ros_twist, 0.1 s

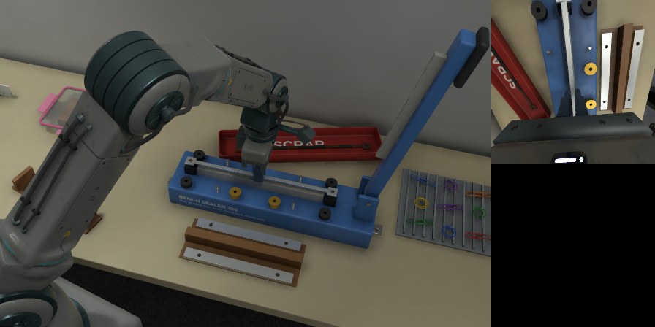R 532 -174 97, 0 -1 -100, -98 -20 0, 7. Base. Camera -138 -466 951, 60 29 -75, 45 -89 2

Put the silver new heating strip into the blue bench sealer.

twist: {linear: {x: -0.001, y: -0.001, z: -0.025}, angular: {x: 0.00, y: 0.00, z: 0.00}}
gripper: {position: 0.004}
cmd_vel: {linear: {x: 0.000, y: 0.000}, angular: {z: 0.00}}
